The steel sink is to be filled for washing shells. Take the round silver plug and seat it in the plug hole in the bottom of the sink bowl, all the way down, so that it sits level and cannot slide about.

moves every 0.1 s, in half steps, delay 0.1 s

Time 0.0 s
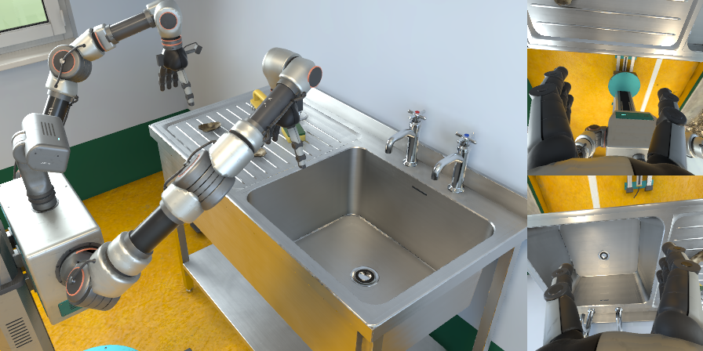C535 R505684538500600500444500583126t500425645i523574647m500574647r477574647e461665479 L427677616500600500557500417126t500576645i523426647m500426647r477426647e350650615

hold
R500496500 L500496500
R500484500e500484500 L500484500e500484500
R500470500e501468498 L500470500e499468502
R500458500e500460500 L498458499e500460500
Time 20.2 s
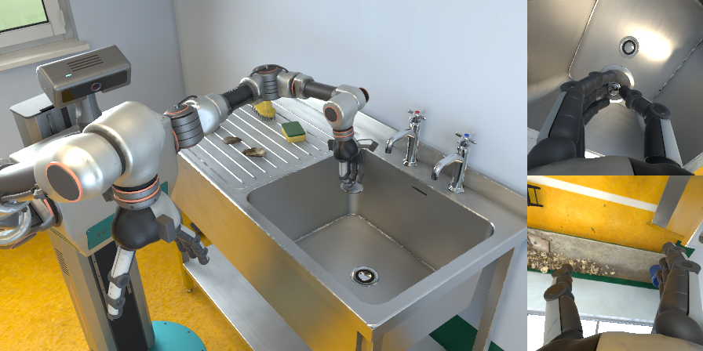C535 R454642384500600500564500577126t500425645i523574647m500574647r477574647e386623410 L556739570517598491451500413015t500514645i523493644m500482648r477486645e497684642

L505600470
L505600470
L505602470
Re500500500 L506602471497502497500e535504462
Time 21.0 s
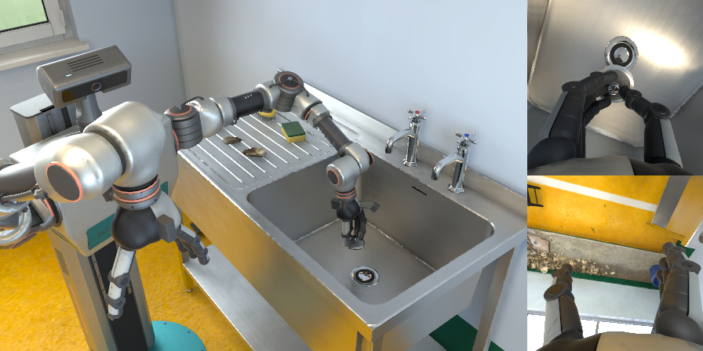C535 R455642384500600500564500577126t500425645i523574647m500574647r477574647e386623410 L558782557518598490450500413015t500514645i523494644m500481648r477488645e511687626

L501526493
Lt500493497i500499500r500499500
L500502500t500497499i500497501m500512496r500497501
Li500496501m500511496r500496501
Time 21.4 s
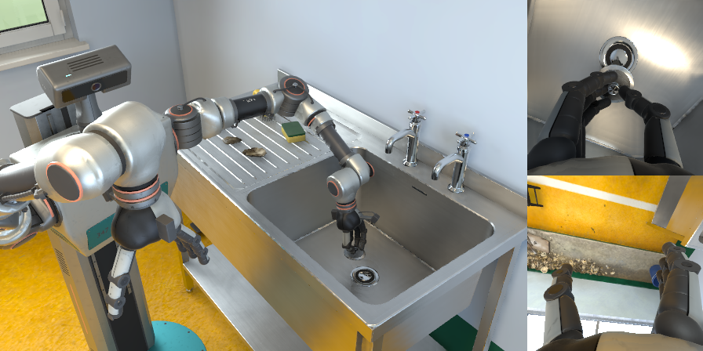C535 R454642384500600500564500577126t500425645i523574647m500574647r477574647e386623410 L559787556518598489450500413015t500514645i523494644m500482648r477487645e512688624

Lt500497499i500497501
L501502498
L512516489m500510497
L522532480
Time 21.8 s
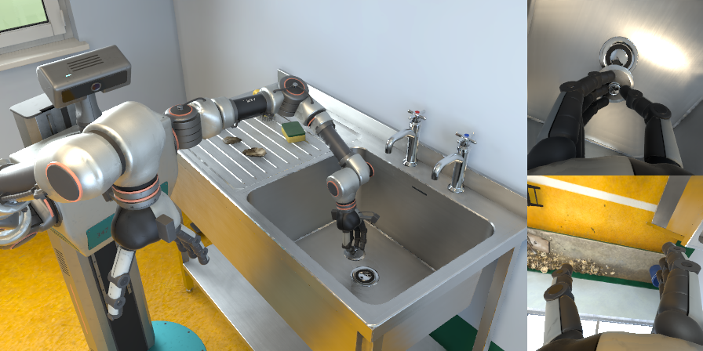C535 R454642384500600500564500577126t500425645i523574647m500574647r477574647e386623410 L559787556518598489450500413016t500516645i523491645m500483647r477484646e513688623

L529546475
L529554475t500493498i500501500
L521550481t500492497m500511496r500501499
L515542489t500491496i500502499r500502499
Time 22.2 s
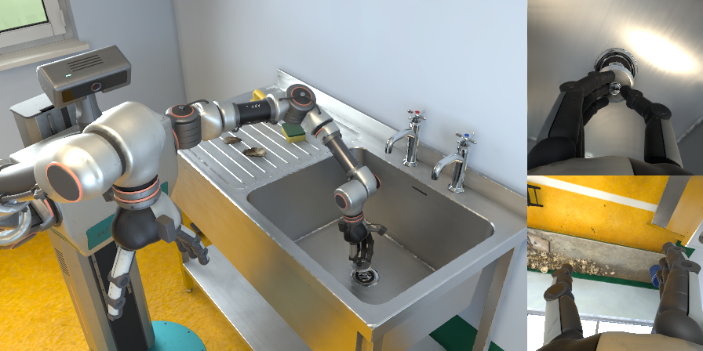C535 R455642384500600500564500577126t500425645i523574647m500574647r477574647e386623410 L565798550518598489450500413016t500516645i523491645m500483647r477484646e519693612

L507534495501500498500t500490496i500502499m500512496
L503524497t500489495i500502499m500513495r500502499
L501520498t500491497i500501500r500501500
L500518500t500495499i500499501m500511497r500499501
